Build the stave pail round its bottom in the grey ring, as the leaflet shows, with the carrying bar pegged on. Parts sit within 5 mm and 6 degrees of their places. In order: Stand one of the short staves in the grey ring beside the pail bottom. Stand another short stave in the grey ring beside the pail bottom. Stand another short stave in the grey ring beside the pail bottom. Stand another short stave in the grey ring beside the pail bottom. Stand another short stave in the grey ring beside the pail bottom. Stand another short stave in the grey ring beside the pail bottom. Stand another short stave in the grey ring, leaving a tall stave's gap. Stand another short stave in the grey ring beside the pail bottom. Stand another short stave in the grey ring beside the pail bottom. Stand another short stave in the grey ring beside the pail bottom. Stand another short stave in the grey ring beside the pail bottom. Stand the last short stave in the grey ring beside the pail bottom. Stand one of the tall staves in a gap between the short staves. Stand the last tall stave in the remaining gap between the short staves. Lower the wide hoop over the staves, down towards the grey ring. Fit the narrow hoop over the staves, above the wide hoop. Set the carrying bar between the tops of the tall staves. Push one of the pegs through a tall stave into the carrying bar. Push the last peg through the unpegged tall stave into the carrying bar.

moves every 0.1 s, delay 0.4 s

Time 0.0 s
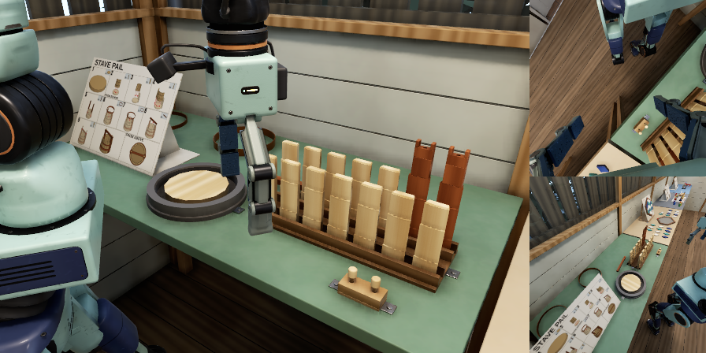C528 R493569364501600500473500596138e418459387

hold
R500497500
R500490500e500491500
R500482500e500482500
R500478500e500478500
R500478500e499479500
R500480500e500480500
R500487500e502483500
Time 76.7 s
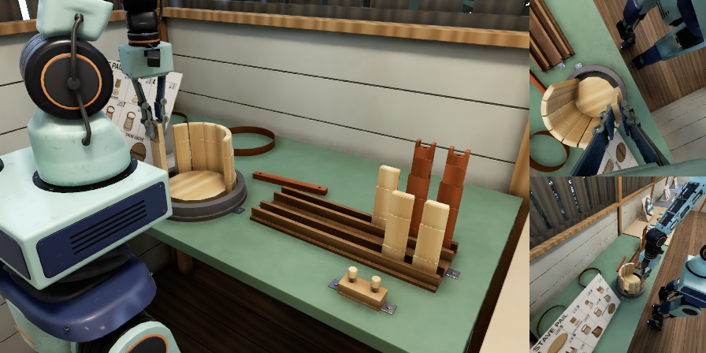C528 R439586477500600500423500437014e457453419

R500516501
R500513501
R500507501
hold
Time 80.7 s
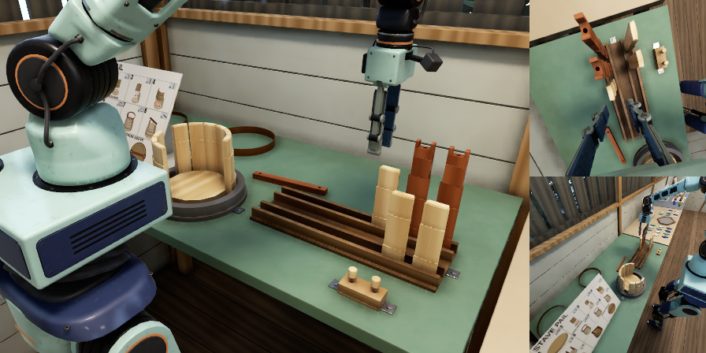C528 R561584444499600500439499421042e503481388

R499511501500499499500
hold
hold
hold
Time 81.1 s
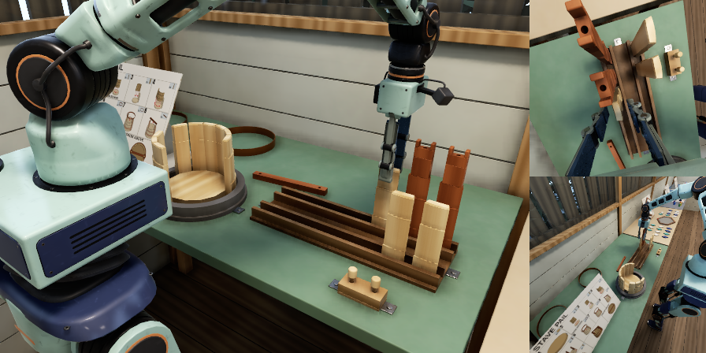C528 R565598443499600500439499421042e509489390

R500499500500500500460
R500499500500500500460
R500500500500500500460
R500501500500501500464
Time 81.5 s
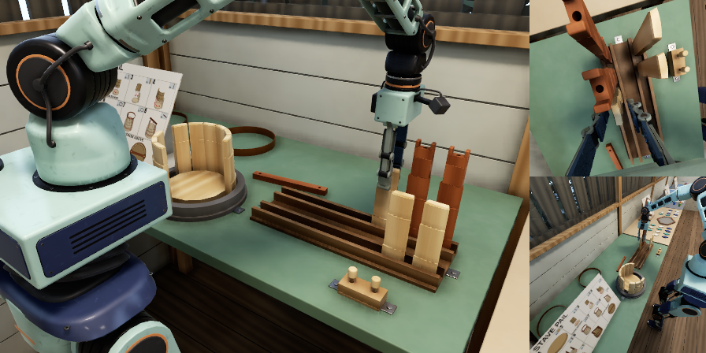C528 R565601444500600500439500420042e509490390

hold
R500500500500500500500
hold
hold
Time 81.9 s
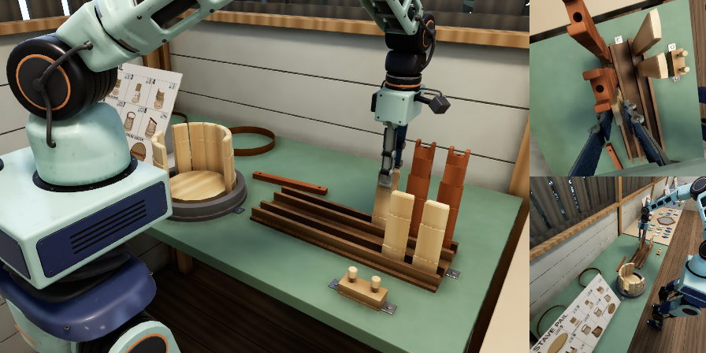C528 R565601444500600500439500420018e509490390

R500491500
R500475500e494491495
R499461500
R497454500
R486458503500499500500
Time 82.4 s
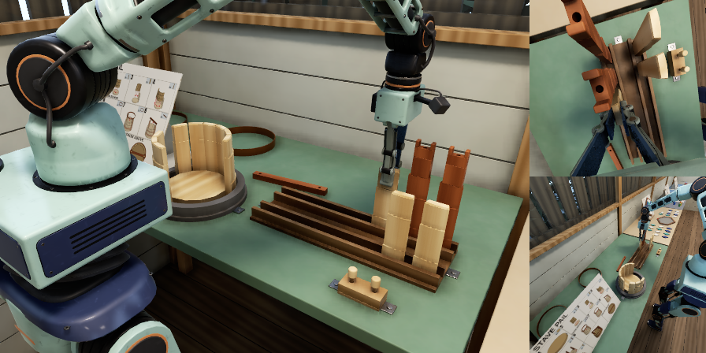C528 R565601444500600500439500421014e509490390

R468472507500498501500
R452486509500497501500
R442496511500496500500
R435501513500496500500e474475501
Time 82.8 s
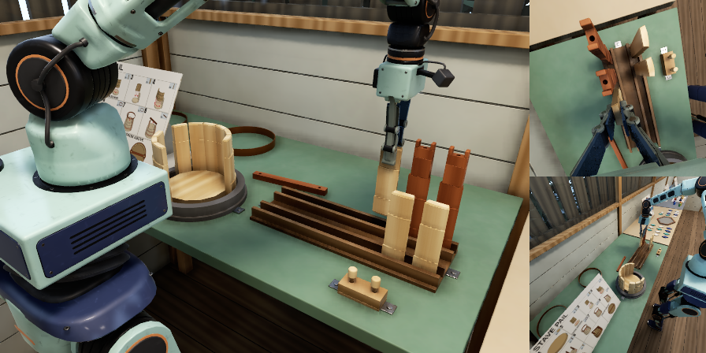C528 R564586444500600500439500421014e505483388

R435503513499497501500
R436503512500497502500
R435503513500496502500
R435503513500496501500
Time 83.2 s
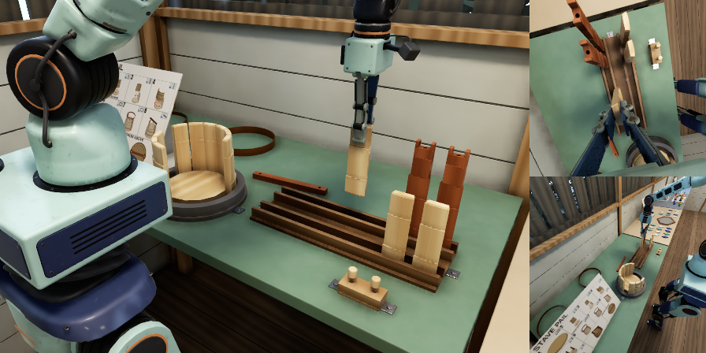C528 R545578448501600501443501418014e493471388

R435503514500496501500
R436503513500496501500
R435503513501496501500e476489511
R436503513501496501500e478491512
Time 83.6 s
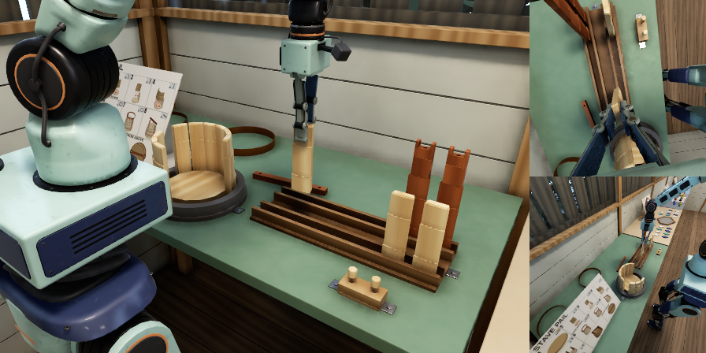C528 R517580454501600500447500415014e481461390

R435503513500496501500e479492515
R437503514500497501500
R438503514500497501500
R444504513500497501500
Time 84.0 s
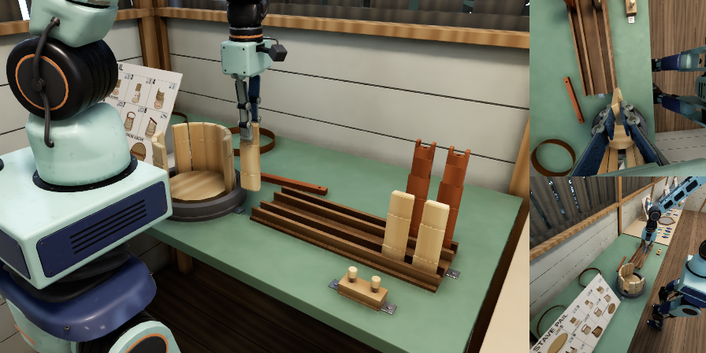C528 R489581460501600500452501412014e469454396

R454507513
R470506510501499502500
R487503506
hold
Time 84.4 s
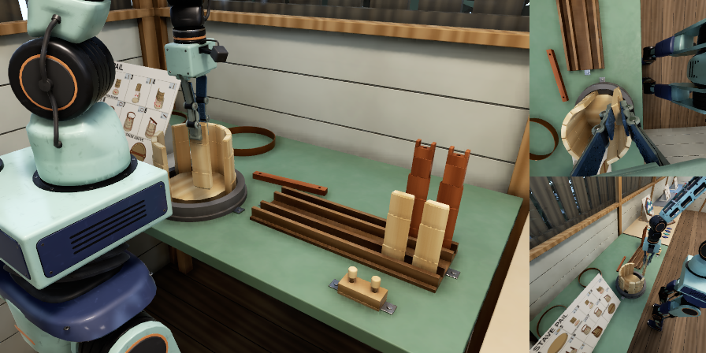C528 R462583466502600500456501410014e459451404

hold
hold
hold
R499508502498499500500
